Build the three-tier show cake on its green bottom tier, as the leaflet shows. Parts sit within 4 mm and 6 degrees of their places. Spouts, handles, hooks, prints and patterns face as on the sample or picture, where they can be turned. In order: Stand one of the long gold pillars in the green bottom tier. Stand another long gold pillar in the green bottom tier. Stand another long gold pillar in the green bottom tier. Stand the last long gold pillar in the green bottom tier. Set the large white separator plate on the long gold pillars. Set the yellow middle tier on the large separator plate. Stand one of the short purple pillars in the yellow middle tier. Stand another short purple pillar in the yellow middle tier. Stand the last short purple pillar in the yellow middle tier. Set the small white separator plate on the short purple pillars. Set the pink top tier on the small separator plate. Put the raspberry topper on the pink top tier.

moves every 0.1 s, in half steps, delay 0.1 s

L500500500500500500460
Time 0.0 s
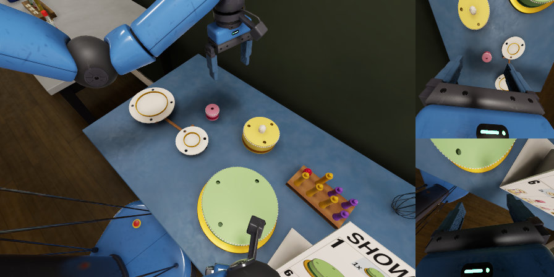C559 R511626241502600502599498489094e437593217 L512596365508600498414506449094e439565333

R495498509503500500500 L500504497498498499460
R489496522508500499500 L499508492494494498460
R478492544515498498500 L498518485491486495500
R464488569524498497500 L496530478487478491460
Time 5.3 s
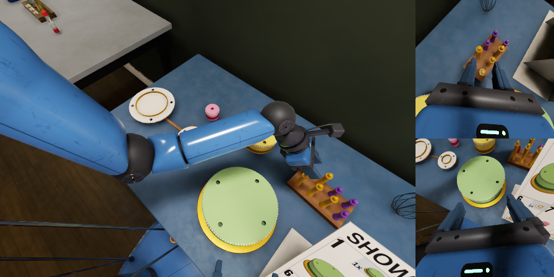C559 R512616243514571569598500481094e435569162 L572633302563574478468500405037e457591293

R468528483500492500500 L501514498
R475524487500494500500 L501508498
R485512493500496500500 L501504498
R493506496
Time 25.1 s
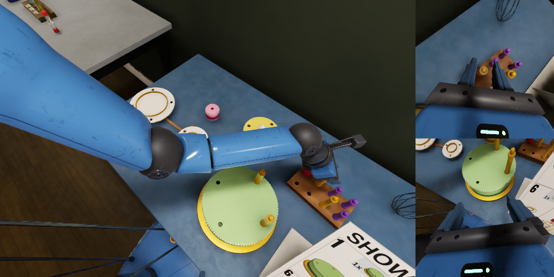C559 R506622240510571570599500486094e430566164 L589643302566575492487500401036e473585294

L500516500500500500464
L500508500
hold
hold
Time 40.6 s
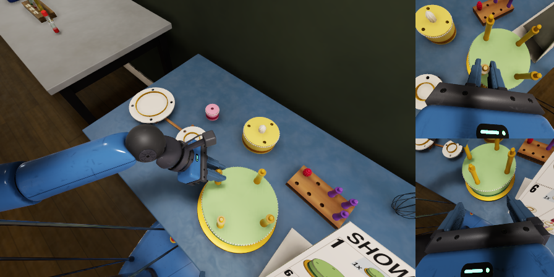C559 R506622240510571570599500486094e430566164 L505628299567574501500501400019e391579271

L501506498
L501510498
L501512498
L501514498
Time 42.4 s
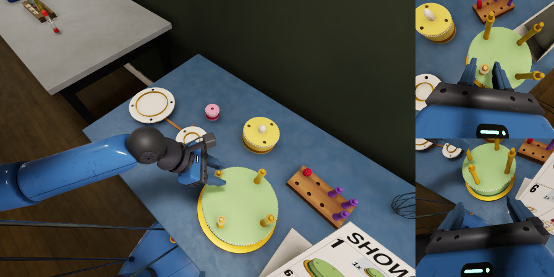C559 R506622240510571570599500486094e430566164 L505630298567575501500501400037e391579272

L500470500
L501456503499498502500
L504448512498498503500
L508448536498494511500
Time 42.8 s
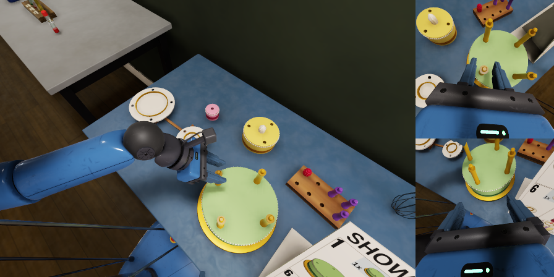C559 R506622240510571570599500486094e430566164 L505622299566575501501500400037e392580271

L511458561497488520513
L511476585495484527500
L507492599494482529500
L500504606493480526500
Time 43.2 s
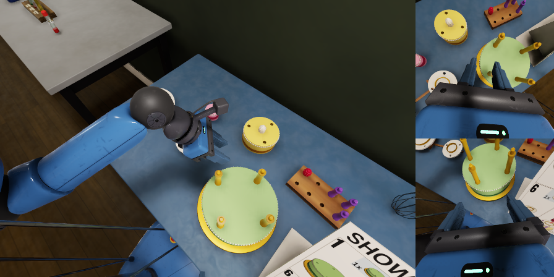C559 R506622240510571570599500486094e430566164 L507615314553584504510498401042e413589272

L492512608492482524500
L481516606491482518500
L472520603493482515500
L465522598494484510500
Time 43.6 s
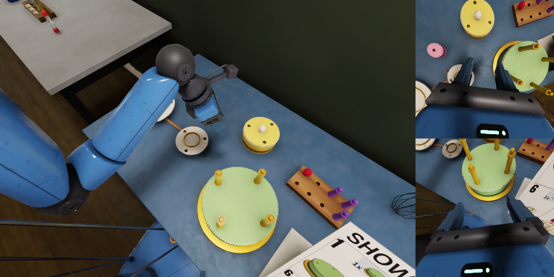C559 R506622240510571570599500486094e430566164 L505617337539592504525494403050e431593282

L459524597496484507500
L450528592496484502500
L442530586497484501500
L436530580498482499500
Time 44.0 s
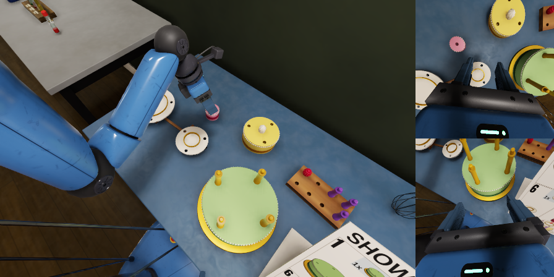C559 R506622240510571570599500486094e430566164 L495623358535593505536491407050e438593289

L429532573500482496500
L422534565500480493500
L417534554500478493500
L412534547504478490500
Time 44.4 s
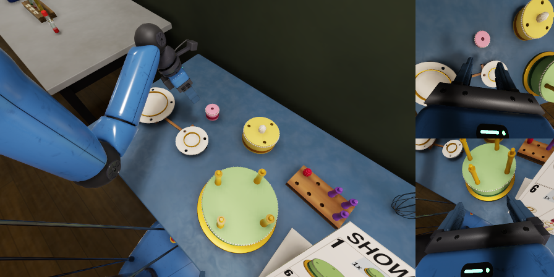C559 R506622240510571570599500486094e430566164 L479630373538592509549488413050e438593292

L408532542505478489500
L405530535505476489500
L405528535506474487500
L406526538508474484500
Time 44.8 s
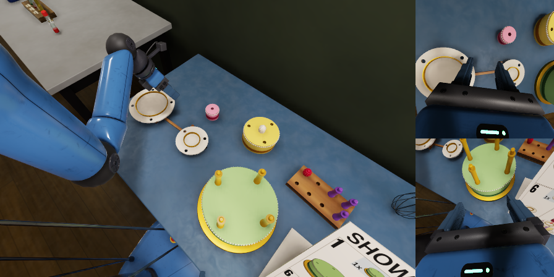C559 R506622240510571570599500486094e430566164 L458636382544588518562485423050e437593292

L405524543509476485500
L407522548511476486500
L410520555512474484500
L412522558515474483500
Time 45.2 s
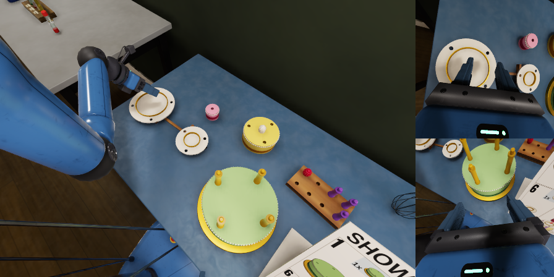C559 R506622240510571570599500486094e430566164 L437641392550580533573481434050e433592298

L418524557516476486500
L434528546512482489500
L457528532507488493500
L477522519504492498500
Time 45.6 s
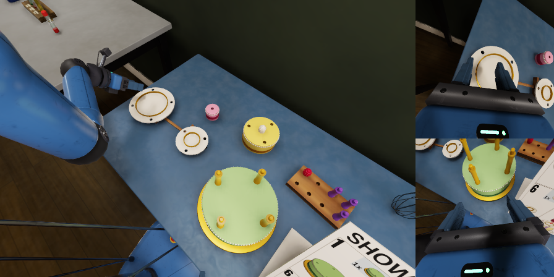C559 R506622240510571570599500486094e430566164 L421647403552570548580479444050e427591306

L491514506503496499500
L499510502
L500504500
hold
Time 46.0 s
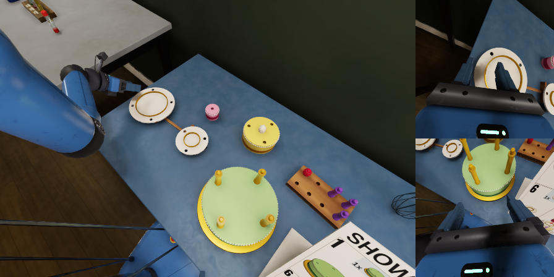C559 R506622240510571570599500486094e430566164 L419650405552569551581479446050e426590307

L500500500
hold
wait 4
L500498500
hold
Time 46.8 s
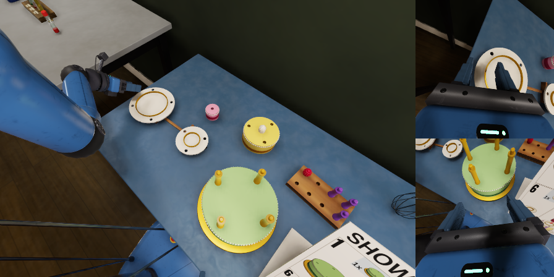C559 R506622240510571570599500486094e430566164 L419650405552569551581479446050e426590307

hold
hold
L501512498
L501526498
L501534498
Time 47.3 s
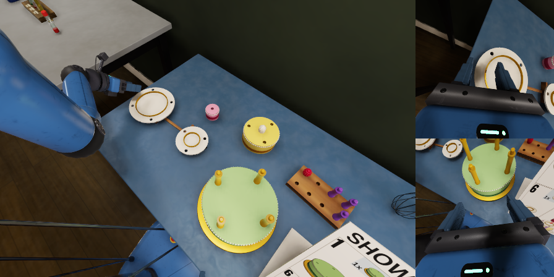C559 R506622240510571570599500486094e430566164 L419652405552569551581479446050e426590307

L500534500
L500524500
L500514500499500502460
L500508500499500502460
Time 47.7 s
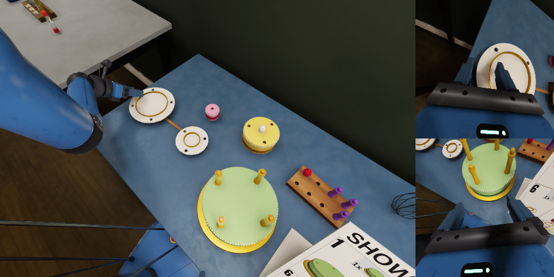C559 R506622240510571570599500486094e430566164 L419658405552569551581479446050e425590309

L500504500500500500460
L500500500500500500460
L500498500500500500468
hold
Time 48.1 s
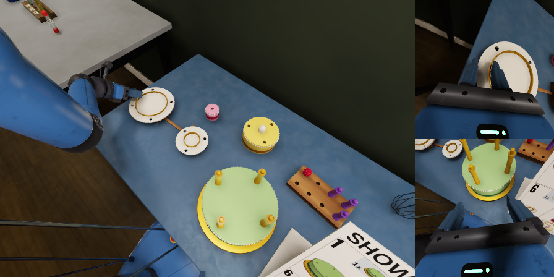C559 R506622240510571570599500486094e430566164 L419659405551569550581479446031e425590309

hold
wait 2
L505488496500502500500
L514476490500508500500
L532468480500520500500
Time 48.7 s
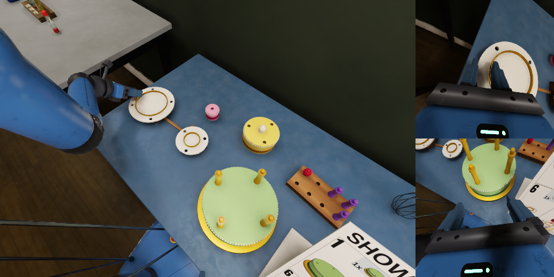C559 R506622240510571570599500486094e430566164 L421656404552570549580480444031e426590308

L549464469500530500500
L558462463501534498500
L561464458499536497500
L564466457498538499500
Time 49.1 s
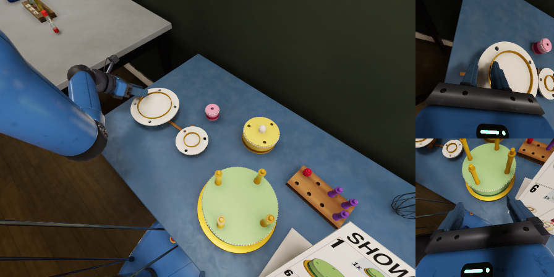C559 R506622240510571570599500486094e430566164 L433649396563569535564480426031e429591304

L565466456498540499500
L568464455499538497500
L572462453501538498500
L578462447500538500500
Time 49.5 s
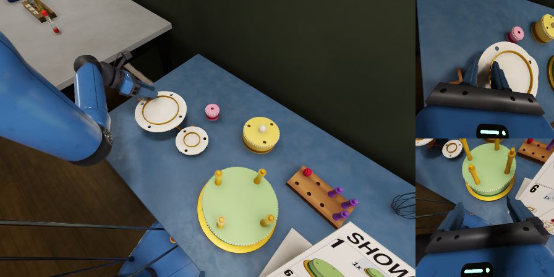C559 R506622240510571570599500486094e430566164 L448641386570570515540480410031e432592301

L581460445498538499500
L584458444499534497500
L585458442499530497500
L587458443498524499500
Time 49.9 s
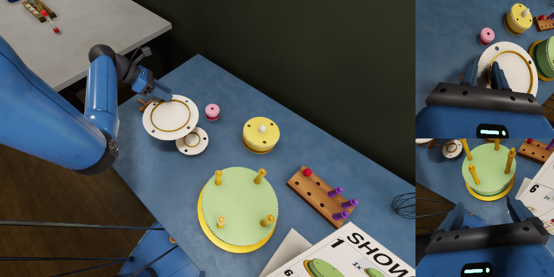C559 R506622240510571570599500486094e430566164 L466632373572570497515480403031e436593296

L589458444498518499500
L589460444498512499500
L588460446499508497500
L588460446
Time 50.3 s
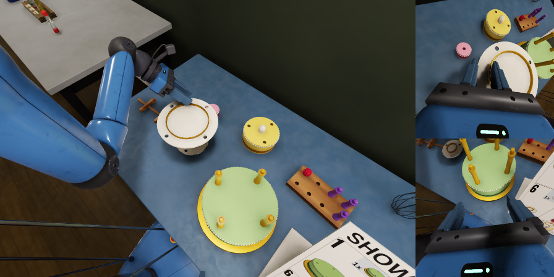C559 R506622240510571570599500486094e430566164 L486623361571570489505479402031e437593289

L588460449498498499500
L590462450498494499500
L587466450499492497500
L576472457499492497500
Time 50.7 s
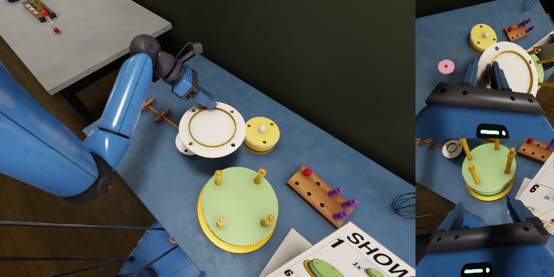C559 R506622240510571570599500486094e430566164 L505615349571570491508479402031e435593282

L558480468500492500500
L538490481500494500500
L520498491499496497500
L509500496
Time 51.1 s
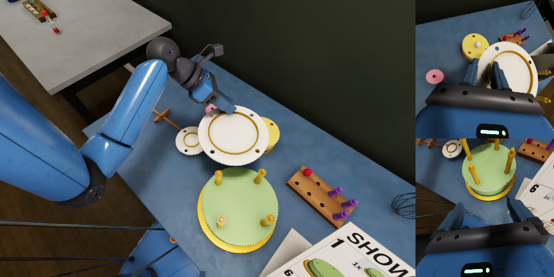C559 R506622240510571570599500486094e430566164 L514613344571570494512480403031e433593281

L503502499
hold
L500500500
hold
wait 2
